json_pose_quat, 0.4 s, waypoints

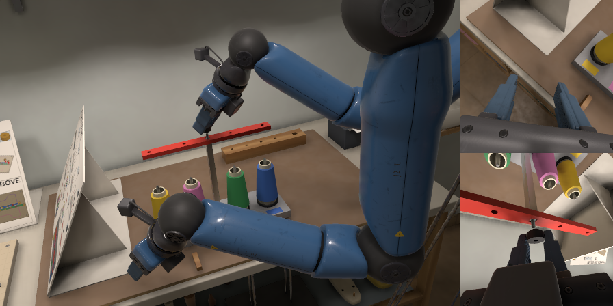R 530 243 295, 54 25 -81, -42 91 0, 24. L 398 477 118, 58 20 -79, 32 -95 0, 54. Base. Camera -212 606 694, 75 -43 -51, -54 -83 -10
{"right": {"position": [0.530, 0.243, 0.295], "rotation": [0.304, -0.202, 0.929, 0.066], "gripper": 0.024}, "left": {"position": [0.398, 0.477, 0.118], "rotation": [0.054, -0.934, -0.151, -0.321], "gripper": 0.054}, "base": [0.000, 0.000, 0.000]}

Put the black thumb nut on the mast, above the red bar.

{"right": {"position": [0.530, 0.242, 0.282], "gripper": 0.001}, "left": {"position": [0.397, 0.477, 0.118], "rotation": [0.052, -0.933, -0.149, -0.322]}, "base": [0.000, 0.001, 0.000]}
